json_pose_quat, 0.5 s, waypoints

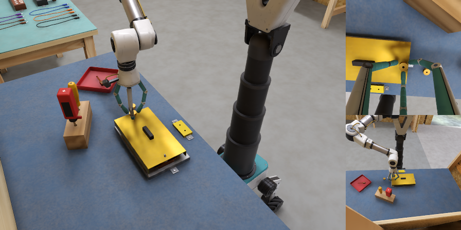R 493 -169 69, 0 0 -100, -51 -86 0, 34, tips 0 -24 199, 21 11 200, -20 11 200. Base. Camera 884 592 808, -45 -59 -67, -79 61 0
{"arm": {"position": [0.493, -0.169, 0.069], "rotation": [0.002, 0.964, -0.266, 0.000], "gripper": 0.034, "thumb": [0.000, -0.024, 0.199], "index": [0.021, 0.011, 0.200], "middle": [-0.020, 0.011, 0.200]}, "base": [0.000, 0.000, 0.000]}

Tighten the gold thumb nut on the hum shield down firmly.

{"arm": {"rotation": [0.001, 0.951, -0.308, -0.001], "gripper": 0.022, "thumb": [0.000, -0.018, 0.199], "index": [0.014, 0.008, 0.200], "middle": [-0.015, 0.008, 0.199]}}
